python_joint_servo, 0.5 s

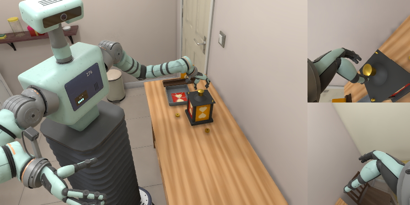R joints 3 77 25 127 -132 55 -86, 446 -340 581, 61 74 -27, 77 -63 1, 81, tips 13 -10 103, 18 89 104, 3 90 105. L joints 0 40 17 109 46 -103 64, 388 534 240, -1 13 -99, -78 -63 -7, 50, tips 12 -8 104, 20 -71 106, 6 -71 105. Torso joints 427. Base. Camera 709 -501 1008, -41 65 -63, 87 49 -6
right.servo_j([0.048, 1.340, 0.432, 2.212, -2.296, 0.968, -1.501])
right.gripper.move(0.081)
right.move_thumb(0.013, -0.010, 0.103)
right.move_index(0.018, 0.089, 0.104)
right.move_middle(0.003, 0.090, 0.105)
left.servo_j([0.005, 0.705, 0.298, 1.908, 0.808, -1.792, 1.114])
left.gripper.move(0.050)
left.move_thumb(0.012, -0.008, 0.104)
left.move_index(0.020, -0.071, 0.106)
left.move_middle(0.006, -0.071, 0.105)
torso.move(0.427)
base.move(0.000, 0.000, 0.000)

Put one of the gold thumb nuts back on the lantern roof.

left.servo_j([0.288, 0.580, 0.199, 1.874, 0.791, -2.197, 1.433])
